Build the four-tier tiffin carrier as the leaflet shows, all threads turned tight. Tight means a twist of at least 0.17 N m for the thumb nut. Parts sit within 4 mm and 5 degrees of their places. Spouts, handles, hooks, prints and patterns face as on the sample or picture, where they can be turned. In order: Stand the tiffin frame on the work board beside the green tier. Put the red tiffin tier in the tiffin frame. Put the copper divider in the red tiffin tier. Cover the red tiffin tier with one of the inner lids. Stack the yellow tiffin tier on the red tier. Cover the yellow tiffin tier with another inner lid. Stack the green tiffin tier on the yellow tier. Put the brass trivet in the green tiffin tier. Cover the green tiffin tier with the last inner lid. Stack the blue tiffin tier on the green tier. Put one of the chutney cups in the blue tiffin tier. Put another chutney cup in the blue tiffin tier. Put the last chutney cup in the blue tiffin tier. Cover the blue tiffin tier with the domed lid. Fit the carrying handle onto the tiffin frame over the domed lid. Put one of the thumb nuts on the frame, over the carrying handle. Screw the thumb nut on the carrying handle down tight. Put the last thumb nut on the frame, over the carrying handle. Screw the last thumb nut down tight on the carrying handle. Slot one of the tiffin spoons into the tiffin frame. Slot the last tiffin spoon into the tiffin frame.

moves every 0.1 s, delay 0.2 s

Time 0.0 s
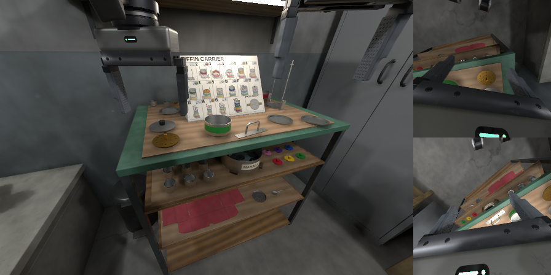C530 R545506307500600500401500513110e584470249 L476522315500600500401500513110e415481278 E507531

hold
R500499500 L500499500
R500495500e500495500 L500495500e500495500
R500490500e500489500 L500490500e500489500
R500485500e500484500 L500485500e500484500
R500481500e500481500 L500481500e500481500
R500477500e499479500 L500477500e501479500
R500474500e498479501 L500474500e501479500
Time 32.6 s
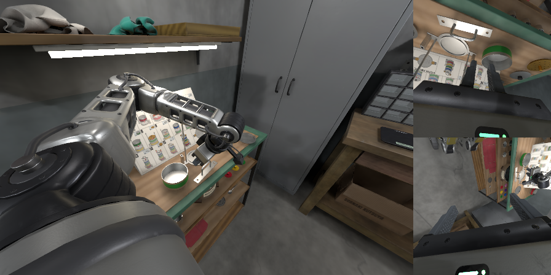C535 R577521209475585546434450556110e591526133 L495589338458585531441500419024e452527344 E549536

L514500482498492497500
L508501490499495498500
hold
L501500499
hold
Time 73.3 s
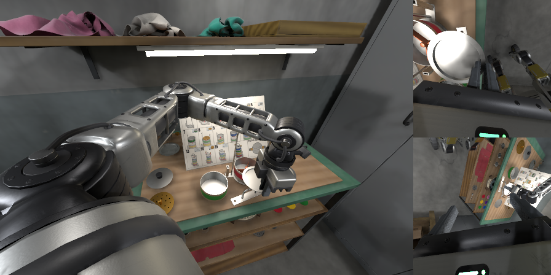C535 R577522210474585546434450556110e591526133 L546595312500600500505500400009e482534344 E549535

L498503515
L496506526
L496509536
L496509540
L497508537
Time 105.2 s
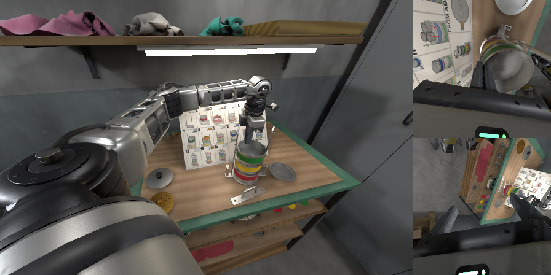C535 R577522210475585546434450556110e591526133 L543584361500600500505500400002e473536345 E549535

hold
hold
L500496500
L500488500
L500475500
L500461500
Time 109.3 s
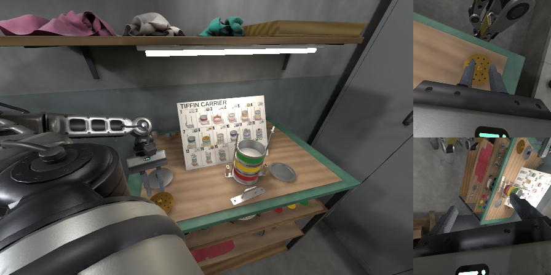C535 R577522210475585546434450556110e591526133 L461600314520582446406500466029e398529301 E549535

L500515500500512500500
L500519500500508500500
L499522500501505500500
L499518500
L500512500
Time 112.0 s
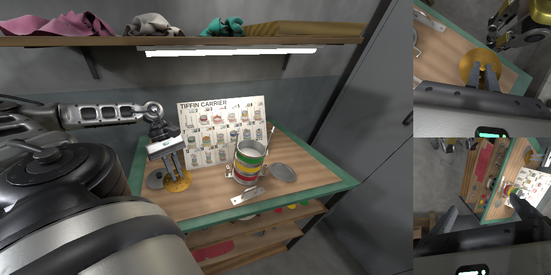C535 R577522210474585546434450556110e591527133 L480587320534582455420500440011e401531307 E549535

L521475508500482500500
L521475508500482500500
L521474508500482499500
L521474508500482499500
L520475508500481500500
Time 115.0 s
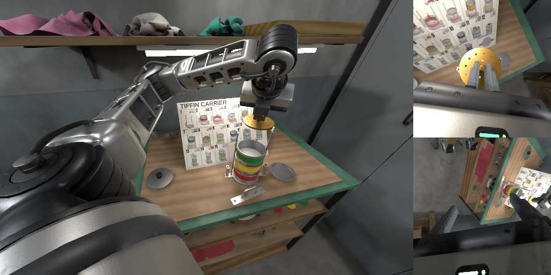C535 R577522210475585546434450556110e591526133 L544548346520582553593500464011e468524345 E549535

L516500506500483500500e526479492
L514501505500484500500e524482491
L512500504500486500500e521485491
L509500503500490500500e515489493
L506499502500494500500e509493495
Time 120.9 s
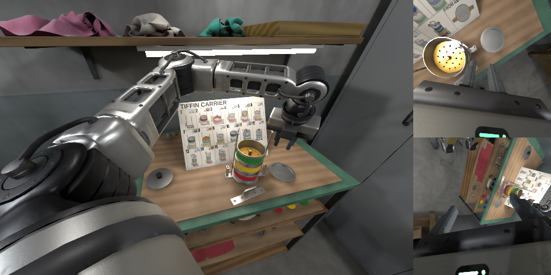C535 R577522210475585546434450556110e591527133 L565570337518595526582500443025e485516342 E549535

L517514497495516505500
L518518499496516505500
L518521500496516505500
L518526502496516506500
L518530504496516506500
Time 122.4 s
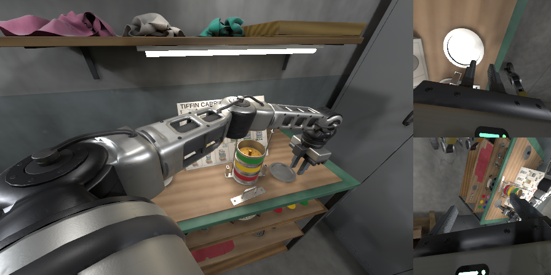C535 R577522210475585546434450556110e591527133 L588601338499600499522500402025e519536324 E549535

hold
L500509501
L500520501
L500531501501500499500
L500535501
L500529500
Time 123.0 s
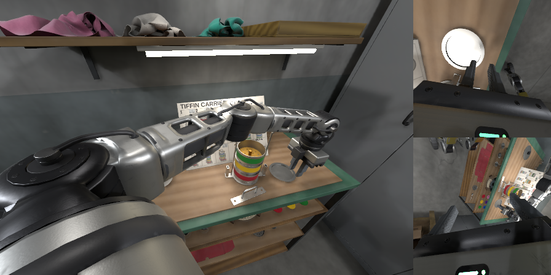C535 R577522210475585546434450556110e591527133 L588606339499600499522499403025e519539323 E549535

L500518500
L500508500
hold
hold
L500500500500500500474
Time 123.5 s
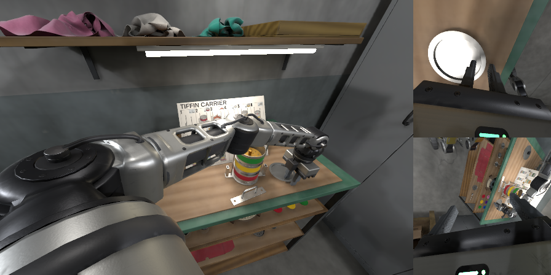C535 R577522210475585546434450556110e591527133 L588618339500600500522500402025e521546320 E549535

hold
hold
hold
L500499500
L500492500
L499483502
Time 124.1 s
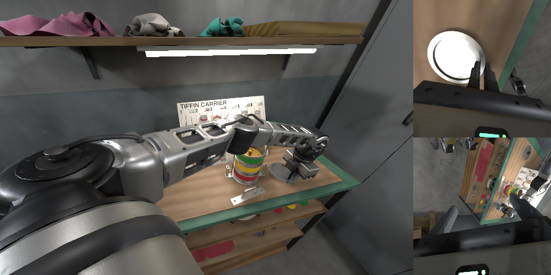C535 R577522210475585546434450556110e591527133 L588618339500600500522500402009e521546320 E549535

L495474511
L490468521500499500500
L487465527
L485464530500498500500
L484463531
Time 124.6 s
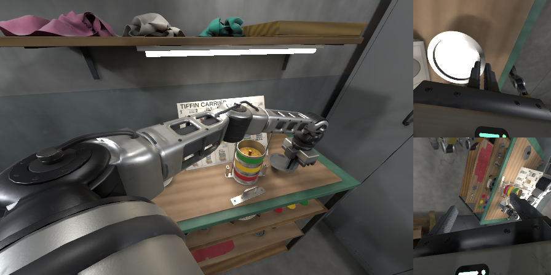C535 R577522210474585546434450556110e591527133 L585606345500600500523500403009e517540325 E549535

L483464532500498500500
L482464531
L480464527500499500500
L473466521500498501500
L466469514500498501500
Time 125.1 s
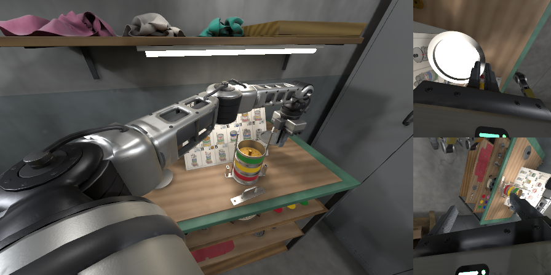C535 R577522210474585546434450556110e591527133 L576586362501600500526500403009e511530331 E549535

L460475504500498500500
L457481493500498500500
L460489486500498500500
L467495483
L477498486
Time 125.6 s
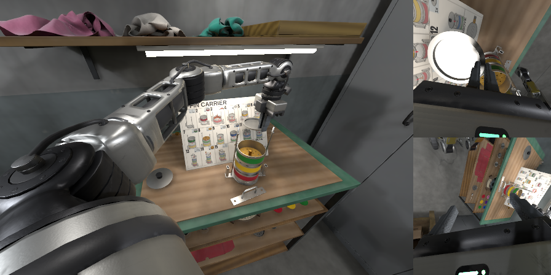C535 R577522210474585546434450556110e591527133 L556571365501600501530500404009e490522341 E549535

L487499491
L495501495
hold
L500500500
hold
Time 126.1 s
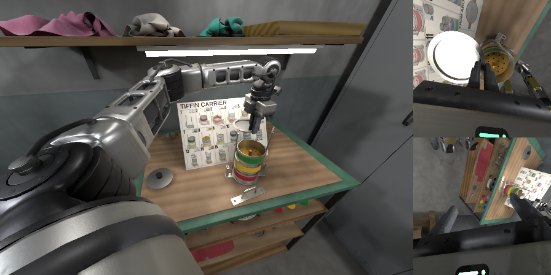C535 R577522210474585546434450556110e591527133 L546571360500600500530500405009e476522344 E549535

L500500499
L501502494500499500500e500498500
L501504486e498498500
L502506474e497499500
L503508464
L502508462
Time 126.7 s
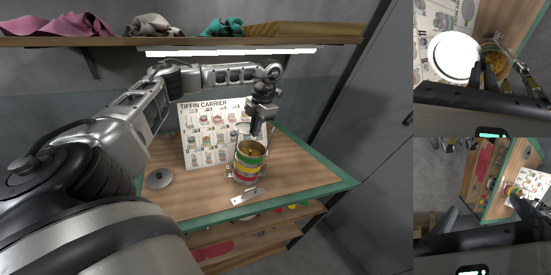C535 R577522210475585546434450556110e591527133 L547572356500600500531500405009e476521344 E549535

L502508465
L502508473500500500500
L501509482
L500509492
L500509498
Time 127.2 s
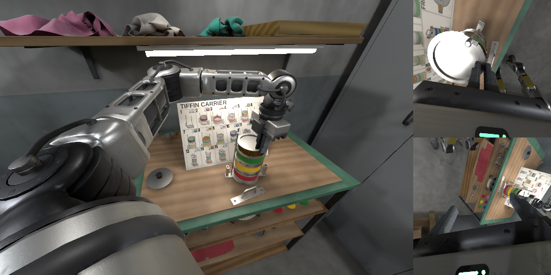C535 R577522210474585546434450556110e591526133 L548577338500600501531501405009e476522344 E549535

L500508500
L500507500
L500504500
hold
hold
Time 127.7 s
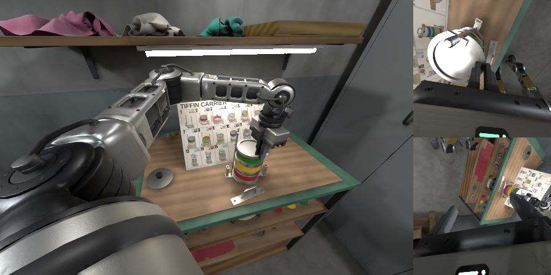C535 R577522210475585546434450556110e591526133 L548581337500600500531500405009e476524345 E549535

L500500501500500500511
hold
L500500500
hold
L500495500
L500486500
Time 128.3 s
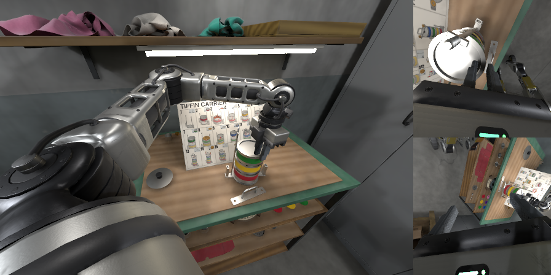C535 R577522210475585546434450556110e591526133 L548581337500600501531500405020e476524345 E549535

L500472500
L500458500
L499450500
L498450500500500499500e499477495
L491461502501500497500
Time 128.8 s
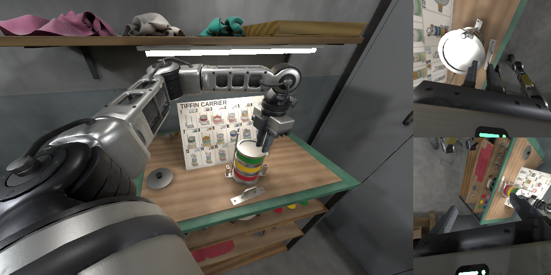C535 R577522210474585546434450556110e591526133 L548569337500600501531500405020e476519344 E549535

L479477505502501493500
L466491508504502488540
L456500510505502484540
L452505511505502483540
L451507511505502483540
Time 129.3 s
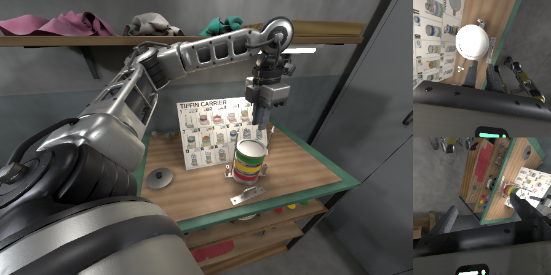C535 R577522210474585546434450556110e591526133 L539551339512599504530500404028e462514343 E549535

L451506511505503483540
L451505510504503483512
L450505511504502482500
L450505511504502482500
L450505511504502483500e458535437
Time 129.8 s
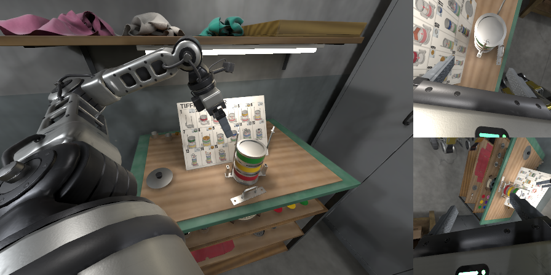C535 R577522210474585546434450556110e591526133 L512554345545589512525500403110e420530330 E549535

L450504511504502483500e471537439
L451504515504503483500e483532448
L452504520504503485500e493527463
L455503527503503488500e501521484
L460502534502504491500
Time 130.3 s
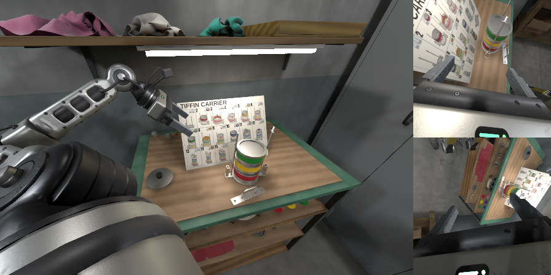C535 R577522210474585546434450556110e591527133 L484557352572567515520500402110e399549297 E549535

L468501541501505494500
L476500547500505498500
L484499551500505502500e515480545
L491498553500505505500e521475549
L495498551500504506500
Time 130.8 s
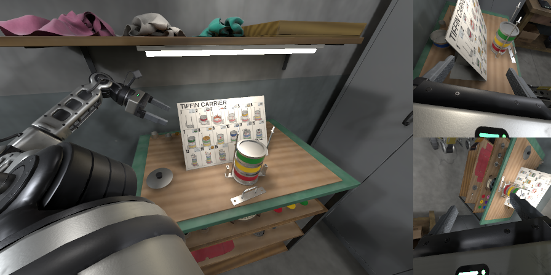C535 R577522210475585546434450556110e591527133 L464558372583554510512499401110e401552301 E549535

L498498547500503507500
L499498537500503506500
L500498525500502505500
L501499514
hold
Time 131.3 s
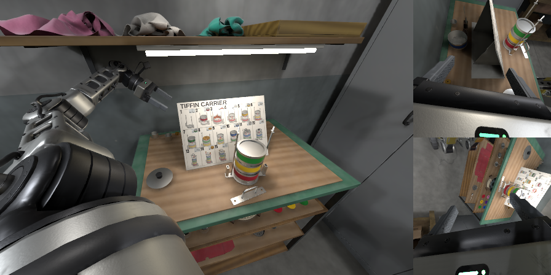C535 R577522210475585546434450556110e591526133 L461556398579561503504500400110e415536325 E549535

hold
hold
L500501501
R500504500e500503500 L500504501e500503500
R500510500e500510500 L500510500e500510500
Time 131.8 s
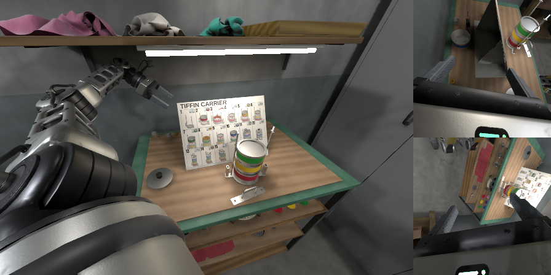C535 R577522210475585546434450556110e591526133 L461556401577563503504500400110e419533328 E549535

R500517500e500517500 L500516500e500517500
R500522500e499521499 L500522500e500521500
R500525500e498523498 L500525500e499521499
R500522500e499521499 L500522500e499519499
R500519500e500519500 L500519500e500519500
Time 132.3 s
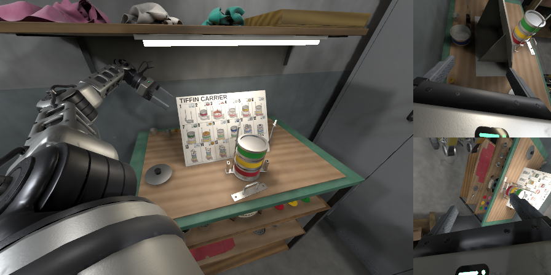C535 R577523210474585546434450556110e590526133 L461558401577563503504500400110e419532328 E549535

R500519500e500519500 L501519500e500519500
R500519500e500519500 L500519500e500519500
R500519500e500519500 L500519500e500519500
R500518500e500518501 L500518500e500519500
R500518500e500519500 L500519500e500519500
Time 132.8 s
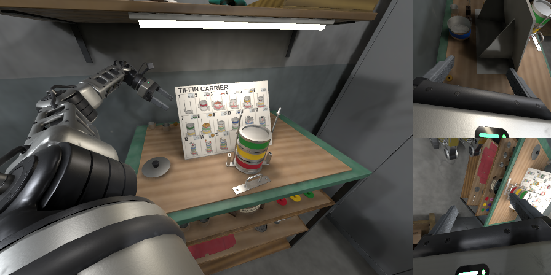C535 R577524210475585546434450556110e590527133 L461558401577563503504500400110e418532328 E549535

R500518500e500519501 L500518500e500519500
R500519500e501520501 L500519500e500520500
R500517500e501519502 L500517500e501521501
R500511500e502513502 L500511500e501516501
R500504500 L500504500e501507501
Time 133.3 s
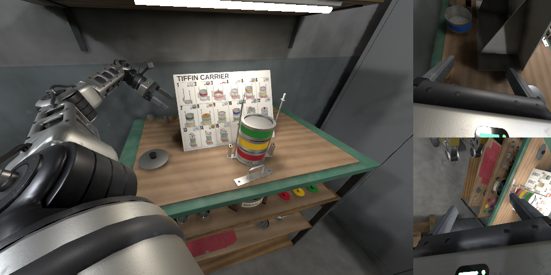C535 R577523210474585546434450556110e590526133 L461558401577563503504500400110e418532328 E549535

hold
R500501500
L500501500
hold
L501501501
L507503506500498500500
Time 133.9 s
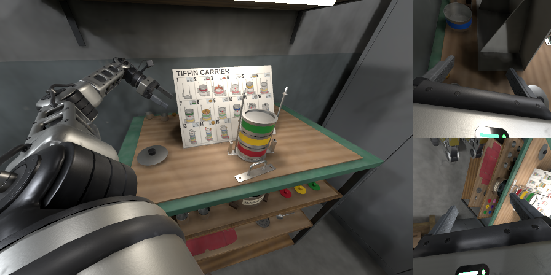C535 R577522210475585546434450556110e591526133 L461556401577563503504500400110e419533328 E549535

L515505513500495499500
L528508523501490497500
L538509531501486495500
L543509531502485492500
L545509528503485489500
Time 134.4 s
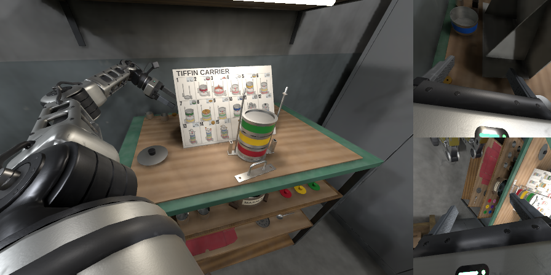C535 R577522210475585546434450556110e591526133 L468558407578562510512500401110e421532330 E549535

L543508523504487487500
L540507518506488486500
L535506514506489487500
L529505511505491488500
L521503507504494491500
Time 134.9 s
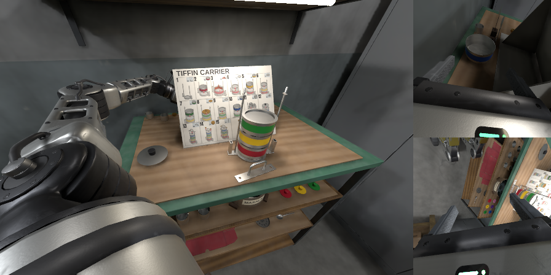C535 R577522210475585546434450556110e591526133 L492563421584543534537500407110e426531334 E549535

L512502504503497495500
L505501502
hold
L500500500500499500500
hold
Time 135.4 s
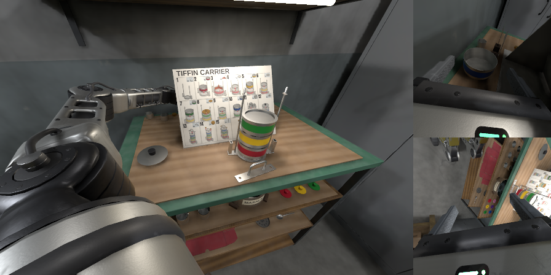C535 R577522210475585546434450556110e591526133 L502565425585529544546500411110e428532335 E549535

hold
L506505504500502500500
L513512509500504500500
L521522512500504500500
L525528513500503500500
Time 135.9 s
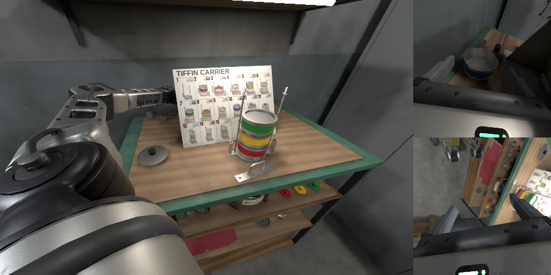C535 R577522210475585546434450556110e591526133 L503565425585529544546500411110e430533336 E549535

L525522512
L522513511
L517507508
L513505506
L507502504
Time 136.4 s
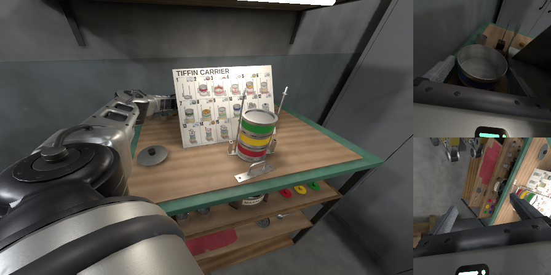C535 R577522210475585546434450556110e591526133 L515576432587529540541500409110e449539343 E549535

hold
hold
L500500500500500500460
L500500500500500500460
L500500500500500500490
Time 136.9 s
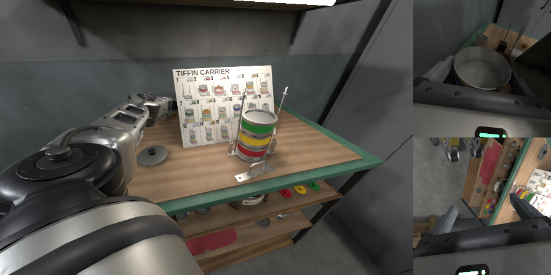C535 R577522210475585546434450556110e591526133 L519578433587529540542500409110e455541344 E549535

L500500500500500500490
L500500500500500500490
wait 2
L496494498
L489488495
L475483489
L464481483500501500500
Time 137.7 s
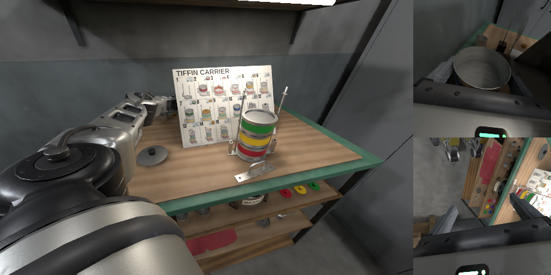C535 R577522210474585546434450556110e591526133 L517576433587530540542500409102e453540344 E549535

L456484481500503501500
L452489480499504502500
L451490478499504502500
L452488477499504501500
L454486475500504501500
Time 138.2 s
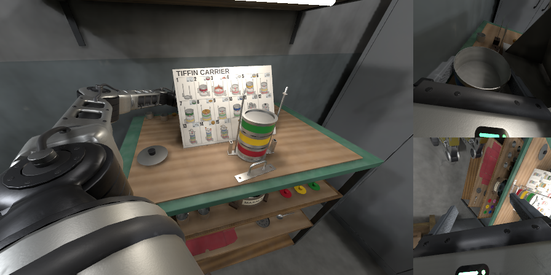C535 R577522210474585546434450556110e591526133 L495568423587532537538500408102e431534337 E549535

L457483473500503501500
L460479470500502500500e468506468
L464475468501502498500e470508465
L470470468501500498500e473507465
L475464468500499498500e477501467
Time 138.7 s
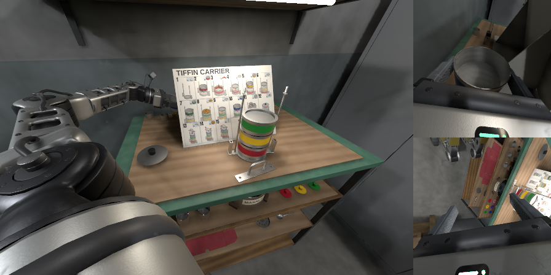C535 R577521210474585546434450556110e591526133 L471558408589533532534501406102e412534322 E549535

L480460469501498497500
L485458469501498497500
L487459467501500496500
L489461463502502495500
L493466460502505493500
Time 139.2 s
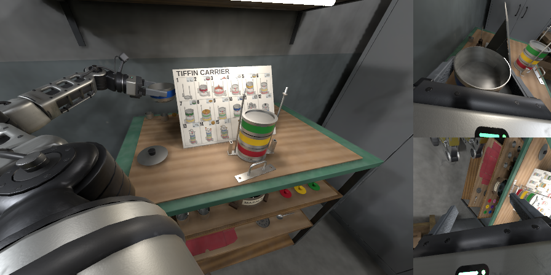C535 R577522210475585546434450556110e591526133 L459538391589528535537501407102e399535303 E549535

L501471459502509492500
L516475462502513493500
L531476465501516494500
L543479471500517496500
L548481477501516498500
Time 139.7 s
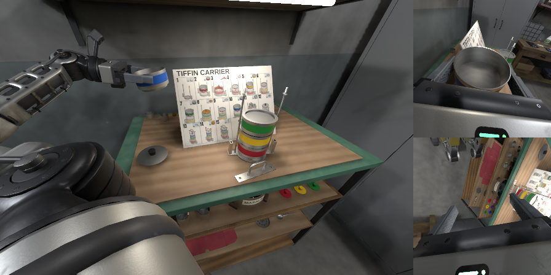C535 R577522210475585546434450556110e591526133 L461521369596516522522500402102e395537290 E549535

L550484481500515499500e510499528
L550487483500514499500
L551491486500513501500
L552495487500512502500
L553498490501510503500
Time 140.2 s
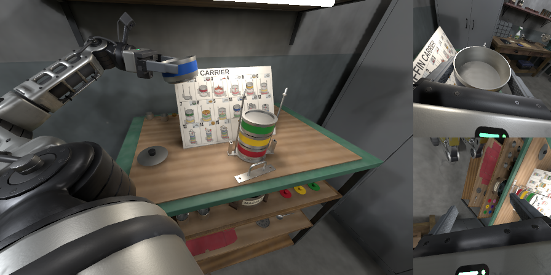C535 R577522210475585546434450556110e591527133 L488513357599513493493500400102e399536303 E549535

L553500492501510504500
L553501492501510504500
L552502493501509504500
L552502493501509504500
L552501493501510504500
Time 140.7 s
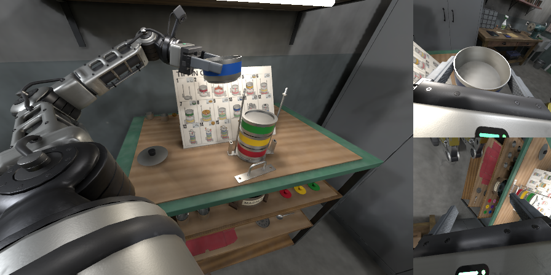C535 R577522210475585546434450556110e590527133 L517512351594521473472500404102e413531323 E549535

L548501493502509504500
L541501494502507503500
L528500496501505502500
L517500498501503501500
L507500499
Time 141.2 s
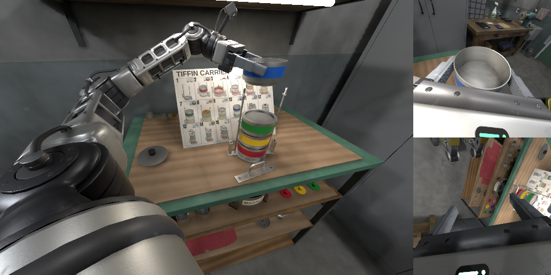C535 R577522210475585546434450556110e590527133 L543513347586528458456500410102e436529339 E549535

L501500500500500500500
hold
L500500500
L500501500
L500508500
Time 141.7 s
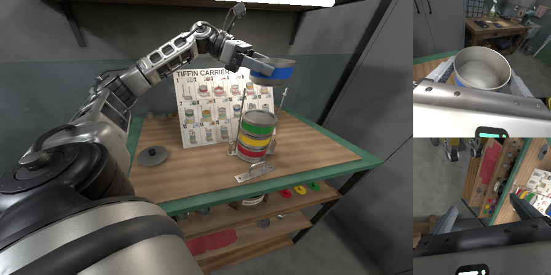C535 R577522210475585546434450556110e590527133 L546513347585529457455500411102e441528341 E549535

L500517500
L499526500
L499532500
L500535500
L500535500
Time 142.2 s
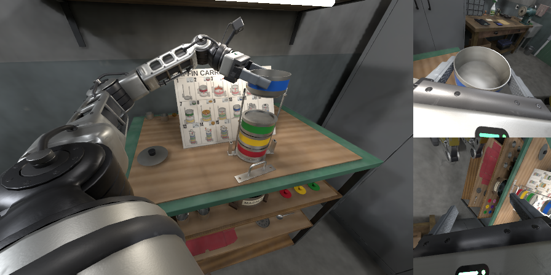C535 R577522210474585546434450556110e590527133 L546522347585529457455500411102e439530340 E549535

L500530499
L500524500
L500516500
L500510500
L500505500
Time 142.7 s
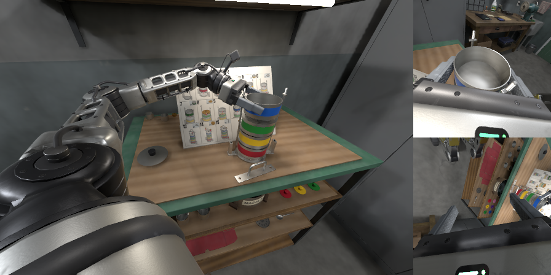C535 R577522210474585546434450556110e590527133 L546539347585529457455500411102e435534339 E549535

hold
hold
L500500500500500500510
hold
hold
hold
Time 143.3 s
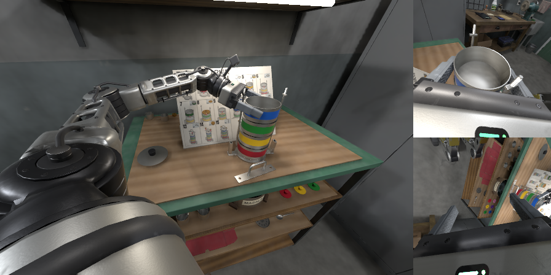C535 R577522210475585546434450556110e590527133 L546541347585529457455500411103e435534339 E549535

L499495500
L497486501
L495473503
L494460503
L495456502500499500500
